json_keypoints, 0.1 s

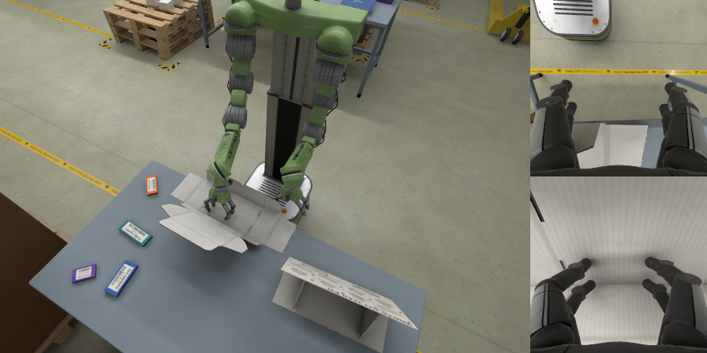R 594 -36 821, 21 1 -98, 0 100 1, 75, tips 19 -46 147, 18 46 147, -18 45 146, -18 -45 146. L 412 239 829, -8 7 -99, 1 100 7, 126, tips 18 74 147, 18 -74 147, -18 -74 147, -18 74 147. Base. Camera 1079 416 1959, -54 -25 -80, -46 89 2
{"right": {"points": [569.3, -36.8, 938.8, 594.5, -83.3, 821.0, 594.3, 12.0, 821.9], "thumb": [18.9, -45.8, 146.7], "index": [18.4, 45.6, 146.5], "middle": [-18.4, 44.9, 146.3], "ring": [-18.4, -44.9, 146.3]}, "left": {"points": [421.6, 230.6, 948.6, 412.8, 311.8, 834.3, 410.8, 166.0, 824.3], "thumb": [18.4, 73.9, 146.9], "index": [18.4, -74.5, 146.9], "middle": [-18.4, -73.9, 146.7], "ring": [-18.4, 74.0, 146.9]}, "base": [0.0, 0.0, 0.000]}

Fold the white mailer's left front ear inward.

{"right": {"points": [565.3, -37.1, 921.3, 589.8, -85.7, 803.9, 590.0, 11.1, 803.7], "thumb": [19.1, -45.2, 146.8], "index": [18.4, 48.5, 148.2], "middle": [-18.4, 45.2, 146.3], "ring": [-18.4, -45.2, 146.3]}, "left": {"points": [425.5, 239.9, 945.7, 413.9, 322.4, 832.6, 411.8, 176.8, 820.9], "thumb": [18.4, 73.8, 146.9], "index": [18.4, -74.4, 147.0], "middle": [-18.4, -74.0, 146.6], "ring": [-18.4, 74.0, 147.4]}}
